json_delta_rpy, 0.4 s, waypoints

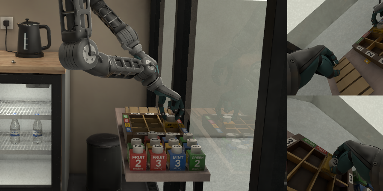R 417 -35 88, 7 -1 -100, 100 -1 7, 28, tips 15 25 124, 24 67 125, 7 68 125, -10 42 56. L 355 290 165, 0 0 -100, -98 18 0, 20, tips 15 -29 124, 24 -64 125, 6 -64 125, -10 -40 66. Base. Camera 116 -1829 582, 10 97 -22, 99 -10 4

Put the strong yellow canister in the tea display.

{"right": {"position": {"x": 0.2, "y": 0.3, "z": -7.0}, "rotation": {"roll": 0.1, "pitch": 0.0, "yaw": 0.0}, "grip": 0.28, "thumb": {"thumb_x": 0.0, "thumb_y": -1.1, "thumb_z": 0.0}, "index": {"index_x": 0.0, "index_y": 1.1, "index_z": 0.0}, "middle": {"middle_x": -0.2, "middle_y": 1.0, "middle_z": 0.1}, "ring": {"ring_x": 0.0, "ring_y": -0.7, "ring_z": -0.1}}, "left": {"position": {"x": 0.1, "y": -0.1, "z": 0.2}, "thumb": {"thumb_x": 0.0, "thumb_y": -0.1, "thumb_z": 0.0}, "index": {"index_x": 0.0, "index_y": 0.1, "index_z": 0.0}, "middle": {"middle_x": -0.5, "middle_y": -0.1, "middle_z": 0.0}, "ring": {"ring_x": 0.0, "ring_y": 0.0, "ring_z": 0.1}}, "base": {"forward": 0.0, "left": 0.1, "turn_left": 0.0}}
